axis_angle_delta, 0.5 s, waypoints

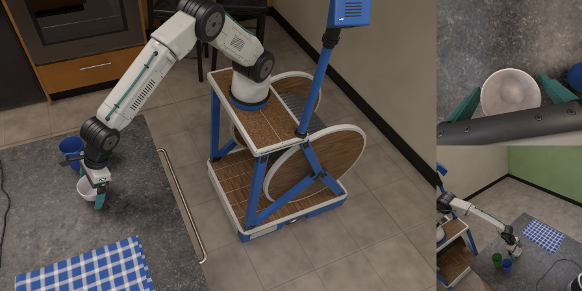R 936 289 27, 36 8 -93, 22 -98 0, 110. Camera 816 959 938, -26 -59 -77, -93 38 3

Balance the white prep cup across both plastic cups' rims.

position: 0.0 0.0 0.0; rotation: 0.18 -0.92 0.34 0.1; gripper: 7.9
